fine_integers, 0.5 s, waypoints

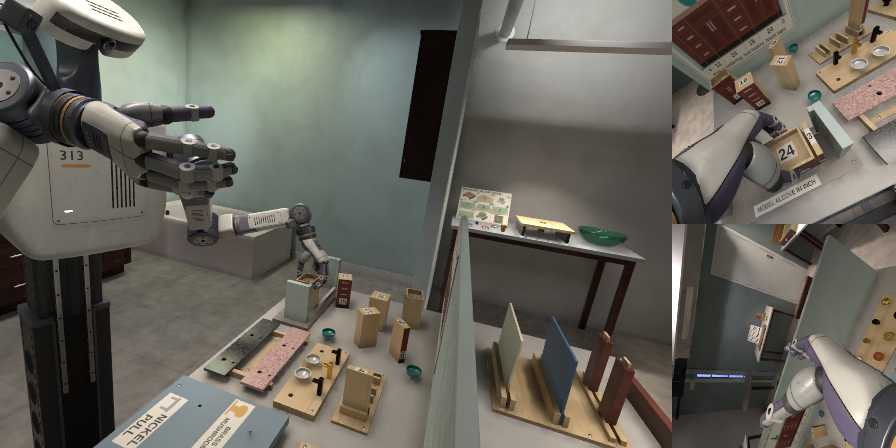R 499 -17 566, 44 89 12, 83 -35 -43, 96, tips 15 -12 123, 21 106 124, 4 106 125, -13 107 122, -28 104 102. L 207 563 112, -9 -23 -97, -96 -26 15, 50, tips 14 -14 124, 24 -79 125, 6 -79 126, -10 -43 56, -22 -42 51. Base. Camera 878 -285 579, -55 80 -24, 80 59 11
49882,-1718,56574,-14979,-5212,-12701,9600,1494,-1202,12307,2112,10565,12424,394,10634,12532,-1255,10669,12162,-2813,10437,10222,20661,56332,11234,23156,-17511,968,5008,1437,-1408,12416,2442,-7910,12546,632,-7923,12560,-1020,-4300,5559,-2200,-4190,5059,0,0,0

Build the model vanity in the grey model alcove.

49867,-1764,56578,-14975,-5211,-12701,9600,1492,-1200,12307,2113,10562,12425,393,10631,12533,-1256,10666,12164,-2814,10435,10224,21225,54491,11392,23150,-17525,986,3503,1738,-4308,11816,2334,-6519,12343,572,-6299,12140,-1067,-4255,5601,-2146,-4146,5101,2,-6,-1
